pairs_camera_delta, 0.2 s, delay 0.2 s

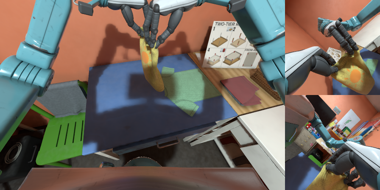R 28 -155 304, -36 61 71, -90 -3 -44, 0, tips 16 32 124, 21 46 124, 4 46 125. L 4 -220 360, 36 44 82, -89 43 16, 0, tips 16 -41 124, 22 -56 126, 4 -56 125. Base. Head 0 55. Camera 1316, 1 -58 -82

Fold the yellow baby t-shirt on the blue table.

R: position x=+8 y=-2 z=+3 rotation rx=-0.2 ry=-0.3 rz=+0.4 thumb thumb_x=+3 thumb_y=+34 thumb_z=-15 index index_x=-4 index_y=-21 index_z=-12 middle middle_x=+2 middle_y=-11 middle_z=-7 | L: position x=+8 y=-2 z=+2 rotation rx=-0.2 ry=-0.3 rz=+0.4 grip=+1 thumb thumb_x=+4 thumb_y=-32 thumb_z=-17 index index_x=-4 index_y=+26 index_z=-13 middle middle_x=+1 middle_y=+10 middle_z=-5 | base forward=+0 left=+0 turn_left=-0.1 | head pan=-0.1 tilt=+0.0
